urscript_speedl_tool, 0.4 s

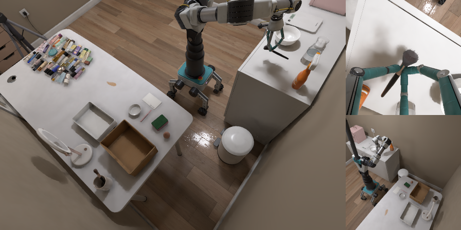R 534 943 913, 18 97 -14, 63 0 78, 6, tips 0 -14 199, 5 5 198, -5 5 198. Base. Camera 1048, -9 89 45, 99 11 0

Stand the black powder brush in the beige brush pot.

speedl(in_tool([-0.003, -0.001, -0.017, 0.00, 0.00, 0.00]), a=5)
rq_move(255)
set_thumb([0.000, 0.000, 0.000])
set_index([0.003, -0.002, 0.000])
set_middle([-0.006, -0.005, -0.002])
set_base([0.000, 0.000, 0.000])
